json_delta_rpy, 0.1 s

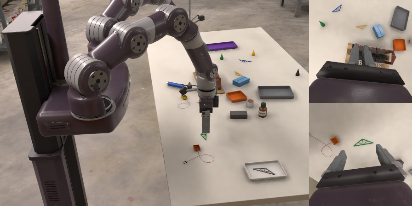R 426 98 862, -1 -1 -100, 14 99 -1, 90. L 493 636 955, 65 4 -76, 7 -100 0, 15. Base. Camera 272 -1141 1660, -3 87 -49, 100 0 -6

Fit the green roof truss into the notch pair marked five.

{"right": {"position": {"x": 0.6, "y": 2.8, "z": -9.2}, "rotation": {"roll": 0.0, "pitch": 0.0, "yaw": -0.1}}}
